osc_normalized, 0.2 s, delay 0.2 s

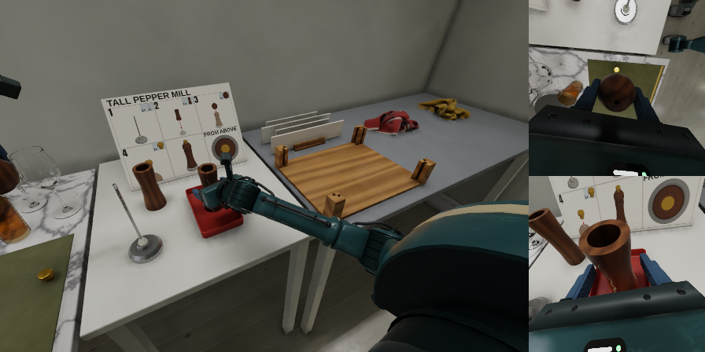R 626 -205 77, 89 7 -44, 8 -100 0, 78. L 606 157 277, -1 1 -100, -96 26 1, 57. Base. Camera 102 -48 510, 67 -44 -60, -55 -83 0

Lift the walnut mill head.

[-0.155, -0.010, 0.045, 0.000, 0.000, 0.000, -0.42, 0.000, 0.000, 0.000, 0.000, 0.000, 0.000, 0.14, 0.000, 0.000, 0.000]
